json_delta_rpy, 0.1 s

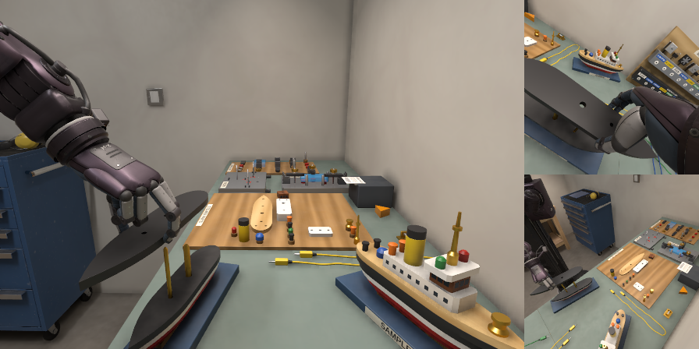R 150 -564 190, 11 3 -99, 40 -92 1, 53, tips 12 8 105, 20 74 106, 5 74 105, -9 36 47, -18 35 43. Base. Camera -47 -904 357, 77 59 -26, 61 -80 -1

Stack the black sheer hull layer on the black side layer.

{"arm": {"position": {"x": 5.6, "y": -4.7, "z": -1.6}, "grip": 0.48}}
